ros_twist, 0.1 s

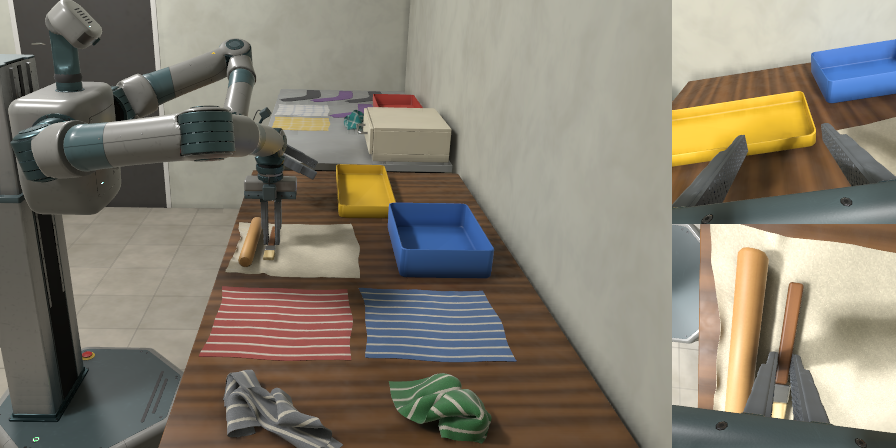R 560 -85 20, 1 0 -100, 100 -1 1, 17. L 658 183 131, 88 -1 -47, -1 -100 0, 100. Base. Camera 689 -1604 676, 2 93 -37, 100 -1 2

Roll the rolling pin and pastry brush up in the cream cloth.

right_twist: {linear: {x: -0.006, y: 0.003, z: -0.005}, angular: {x: 0.00, y: 0.00, z: 0.00}}
right_gripper: {position: 0.014}
left_twist: {linear: {x: 0.000, y: 0.000, z: 0.000}, angular: {x: 0.00, y: 0.00, z: 0.00}}
left_gripper: {position: 0.100}
cmd_vel: {linear: {x: 0.000, y: 0.000}, angular: {z: 0.00}}
